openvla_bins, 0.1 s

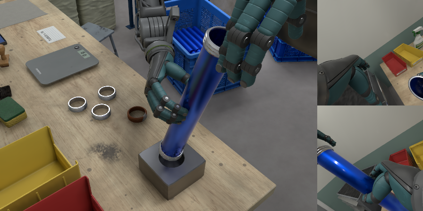R 61 -2 620, 70 65 -29, -68 48 -56, 45, tips 15 15 124, 20 75 125, 4 75 125, -13 75 122. L 118 -66 357, 0 74 67, 79 -42 45, 96, tips 15 12 123, 21 -106 124, 4 -106 125, -13 -107 122. Camera 672, 0 -74 -67

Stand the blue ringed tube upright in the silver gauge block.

128 130 130 128 128 128 80 128 128 128 128 128 128 128 128 128 128 128 128 128 128 128 128 128 128 255 128 128 128 128 128 128 128 128 128 128 128 128
